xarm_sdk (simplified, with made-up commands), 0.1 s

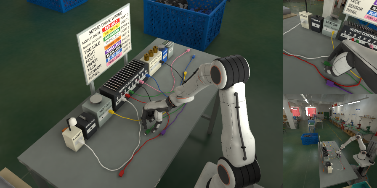R 536 -183 31, 0 33 -94, 100 -6 -2, 13, tips 21 41 177, 22 89 179, 9 62 105, -14 57 94, -30 56 85. Base. Camera 86 589 1095, 40 -62 -67, -85 -53 -1
arm.set_servo_cartesian([535.6, -182.6, 31.4, -178.9, -19.4, 86.4])
arm.set_gripper_position(81)
arm.move_thumb(21.4, 41.0, 176.9)
arm.move_index(22.1, 89.1, 178.5)
arm.move_middle(9.3, 61.5, 104.9)
arm.move_ring(-14.1, 57.2, 93.7)
arm.move_little(-30.1, 55.7, 84.6)
base.move(0.0, 0.0, 0.0)

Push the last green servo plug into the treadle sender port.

arm.set_servo_cartesian([535.6, -182.4, 24.1, -179.0, -19.4, 86.4])
arm.set_gripper_position(39)
arm.move_thumb(21.4, 45.9, 176.8)
arm.move_index(22.0, 83.2, 178.5)
arm.move_middle(9.2, 61.6, 105.0)
arm.move_ring(-14.2, 57.1, 93.7)
arm.move_little(-29.8, 56.2, 84.3)
base.move(0.1, 0.0, 0.0)
